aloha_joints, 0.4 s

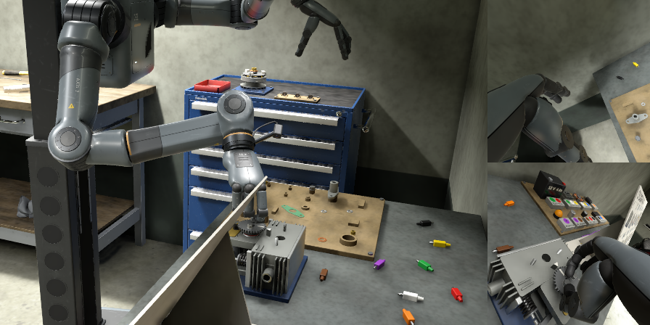R joints -2 34 -2 110 -5 -97 81, 473 -484 92, 4 -5 -100, 25 -97 5, 2, tips 17 32 107, 25 58 109, 6 44 66, -13 40 58. L joints 80 39 -56 104 54 -96 73, 605 -12 363, 0 0 -100, -100 0 0, 96, tips 17 13 122, 29 -106 123, 6 -107 125, -18 -107 121. Torso joints 746. Base. Camera 523 -1417 522, -7 95 -32, 99 9 4
[1.395, 0.675, -0.980, 1.808, 0.945, -1.667, 1.279, 1.00, 0.017, 0.013, 0.122, 0.029, -0.106, 0.123, 0.006, -0.107, 0.125, -0.018, -0.107, 0.121, -0.040, 0.600, -0.033, 1.918, -0.090, -1.698, 1.415, 0.02, 0.017, 0.032, 0.107, 0.025, 0.058, 0.109, 0.006, 0.044, 0.066, -0.013, 0.040, 0.058, 0.746, 0.000, 0.000, 0.000]

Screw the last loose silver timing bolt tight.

[1.394, 0.674, -0.982, 1.805, 0.944, -1.665, 1.278, 1.00, 0.017, 0.013, 0.122, 0.029, -0.106, 0.123, 0.006, -0.107, 0.125, -0.018, -0.107, 0.121, -0.289, 0.802, 0.096, 2.043, 0.345, -1.163, 0.813, 0.03, 0.017, 0.033, 0.107, 0.025, 0.059, 0.109, 0.006, 0.044, 0.067, -0.013, 0.041, 0.058, 0.746, 0.000, 0.000, 0.000]
